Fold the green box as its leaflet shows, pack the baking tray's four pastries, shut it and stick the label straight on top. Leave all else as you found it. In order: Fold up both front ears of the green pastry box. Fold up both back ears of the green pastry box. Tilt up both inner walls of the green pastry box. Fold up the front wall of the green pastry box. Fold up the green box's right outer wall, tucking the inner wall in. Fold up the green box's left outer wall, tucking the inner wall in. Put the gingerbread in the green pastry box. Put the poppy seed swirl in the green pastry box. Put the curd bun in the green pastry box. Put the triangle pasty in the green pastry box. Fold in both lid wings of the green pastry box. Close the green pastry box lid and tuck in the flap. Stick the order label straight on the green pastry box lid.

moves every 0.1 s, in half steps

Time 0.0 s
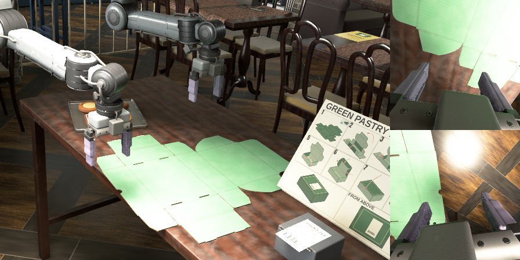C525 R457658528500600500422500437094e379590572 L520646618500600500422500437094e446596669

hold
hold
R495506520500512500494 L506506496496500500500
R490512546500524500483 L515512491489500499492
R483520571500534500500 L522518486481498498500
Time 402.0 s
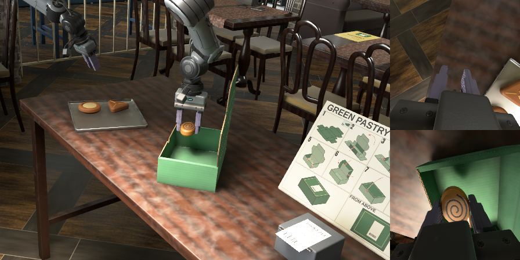C525 R509670602500600500598500482049e501556542 L410666731532589531570500429028e313574720

R497568501e491534524
R500568500
R502562501
R498548499
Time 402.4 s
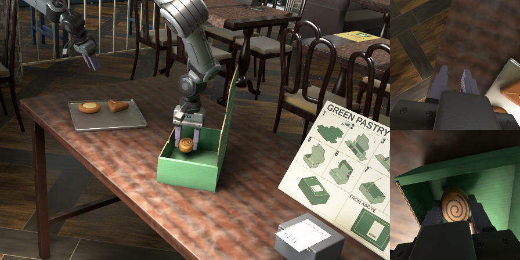C525 R509685602499600500598501482049e498565548 L410666731532589531570500429028e313574720

R500532500
R503522499
R500518500501500498513
R498510499
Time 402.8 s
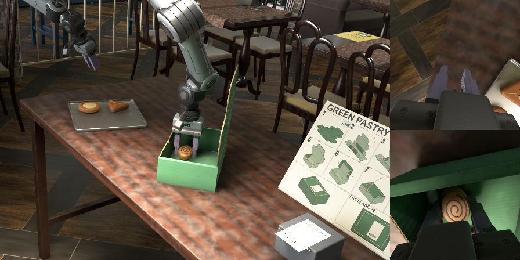C525 R509691603500600500598500482049e497568550 L410666731532589531570500429028e313574720

hold
hold
hold
hold
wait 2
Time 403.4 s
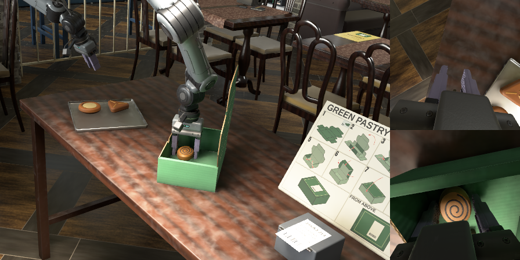C525 R509692602500600500598500482062e497568550 L410666731532589531570500429028e313574720

R500478500
R502454501
R503432499
R498418504
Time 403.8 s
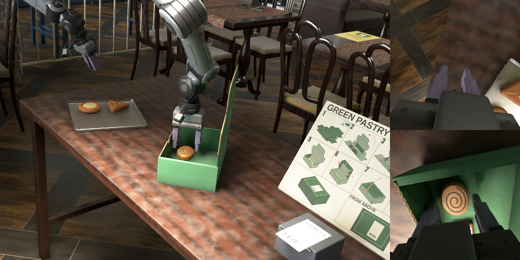C525 R509682603500600500598500482062e499563546 L410666731532589531570500429028e313574720

R487418514500502500500
R474424532500506500506
R457444555502508501500
R442466573502510501510
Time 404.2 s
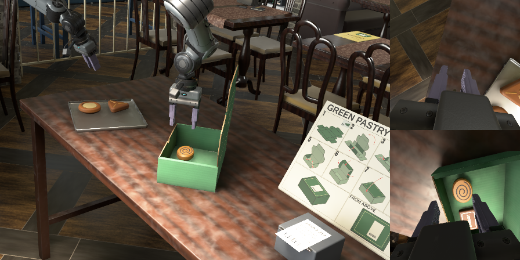C525 R503666609501600501598499478062e501558544 L410666731532589531570500429028e313574720

R433480579502512501500
R433486584503512499510e496544556
R436490583503514497500
R435496580503514499505
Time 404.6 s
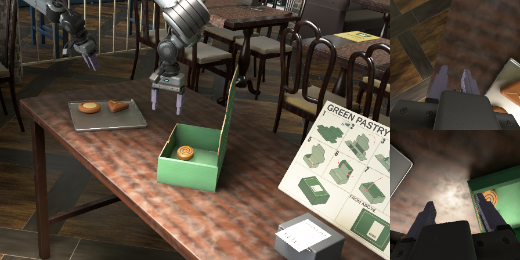C525 R489662628502600503595499469076e500568556 L410666731532589531570500429028e313574720

R433500579503514499500
R434500582503514499504
R434500582503514499500
R435500580503514499504
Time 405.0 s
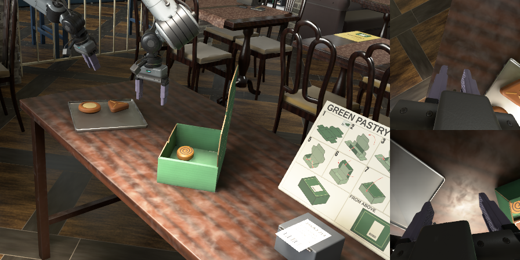C525 R474662646503600505591499458085e494579572 L410666731532589531570500429028e313574720

R435500580503512499500
R435500580503512497505
R435502580503514497500
R433506579503514499500
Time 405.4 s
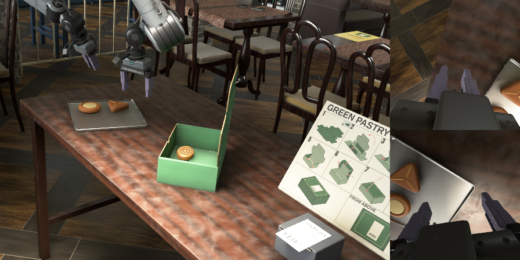C525 R459663664505600507586499449094e484587591 L410666731532589531570500429028e313574720

R435516578503512499500e457514575
R438524577504512500500e459508571
R440534574503512499500e457506566
R442540568503510499500
